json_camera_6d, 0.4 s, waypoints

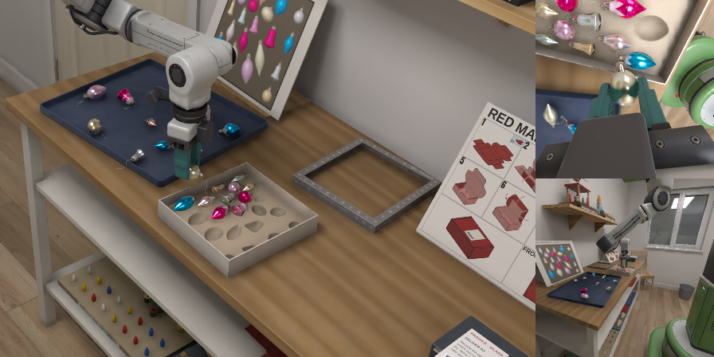R -162 -24 1699, -9 81 59, -39 52 -76, 34. Base. Camera 1087, 9 -81 -59
{"arm": {"position": [-0.162, -0.024, 1.699], "rotation": [0.918, 0.292, -0.267, -0.386, 0.516, -0.764], "gripper": 0.034}, "base": [0.000, 0.000, 0.000]}

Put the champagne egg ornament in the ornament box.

{"arm": {"position": [-0.147, -0.001, 1.672], "rotation": [0.959, -0.098, 0.266, 0.272, 0.582, -0.767], "gripper": 0.032}, "base": [0.000, 0.000, 0.000]}
